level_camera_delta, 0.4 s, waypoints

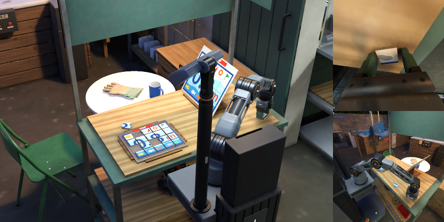R 526 1383 1964, 0 100 -1, 62 1 78, 62. Base. Camera 1419, 0 57 82, 100 1 0

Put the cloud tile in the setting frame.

R500500500500500500474 B500500500
